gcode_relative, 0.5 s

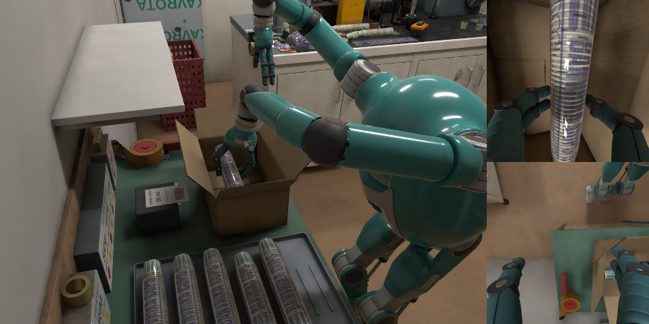R 354 -383 283, 0 -2 -100, 0 100 -2, 126, tips 0 -75 146, 12 74 147, -12 74 147. L 524 -112 100, 29 1 -96, 96 0 29, 46, tips 0 31 145, 12 -32 147, -12 -32 147. Base. Camera 700 753 727, -20 -81 -56, -97 24 0

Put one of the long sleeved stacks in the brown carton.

T2 G91 G1 X13.8 Y-0.5 Z-52.6 A0.2 B-0.8 C0.0 S31.3
